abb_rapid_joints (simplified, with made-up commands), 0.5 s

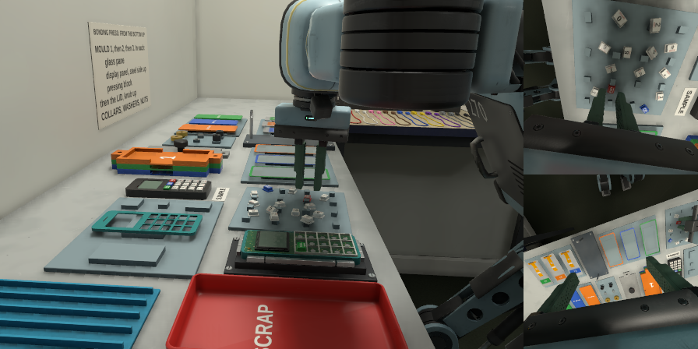R joints 157 34 -89 102 -54 105 -107, 409 -139 321, 0 0 -100, 0 100 0, 110. L joints 119 41 -91 123 89 -89 -13, 415 147 37, 0 0 -100, 100 -8 0, 18. Torso joints 373. Base. Camera 399 785 250, 14 -94 -31, -99 -15 2
T_ROB_R: MoveAbsJ [157.5,33.8,-88.5,101.7,-53.6,104.6,-106.9], v10, fine, tool0;
T_ROB_R: g_MoveTo 110.0;
T_ROB_L: MoveAbsJ [119.3,40.8,-91.3,122.8,88.9,-88.9,-12.9], v10, fine, tool0;
T_ROB_L: g_MoveTo 17.8;
Set_torso [373.0];
Set_base [0.0,0.0,0.0];

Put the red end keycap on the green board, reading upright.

T_ROB_L: MoveAbsJ [118.2,41.0,-91.9,122.9,87.4,-88.2,-12.7], v10, fine, tool0;
Set_base [-0.1,0.1,0.0];
